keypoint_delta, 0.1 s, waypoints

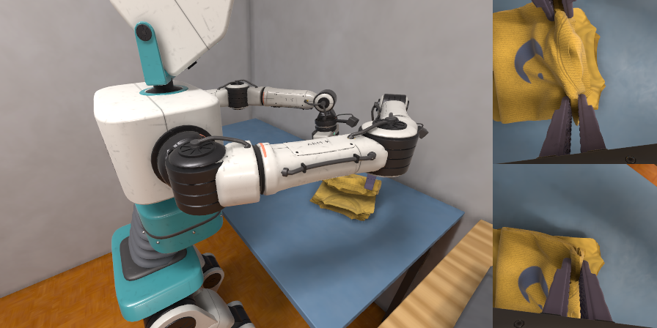R 391 436 602, 1 100 0, -56 0 -83, 13. L 279 437 676, 15 98 -10, -56 0 -83, 10. Base. Camera 555, -2 50 87, 100 4 0

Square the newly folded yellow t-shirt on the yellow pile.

R480512468496499497502499506 L480511470502499503497500496 B500500500
